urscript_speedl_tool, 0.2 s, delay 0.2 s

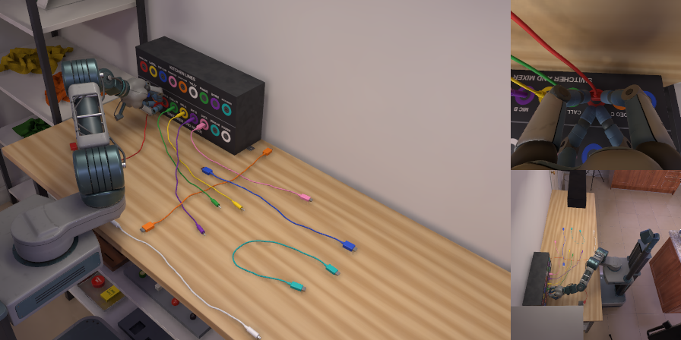R -305 946 1591, 56 59 58, -27 -54 80, 15, tips 0 -24 157, 23 0 156, 0 10 151, -10 0 151. Base. Camera 1026, 3 62 79, 100 -5 0

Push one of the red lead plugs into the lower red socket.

speedl(in_tool([0.001, 0.001, 0.003, 0.09, 0.08, 0.08]), a=5)
rq_move(255)
set_thumb([0.000, 0.000, 0.000])
set_index([0.000, 0.000, 0.000])
set_middle([0.000, 0.000, 0.000])
set_ring([0.000, 0.000, 0.000])
set_base([0.000, 0.000, 0.00])
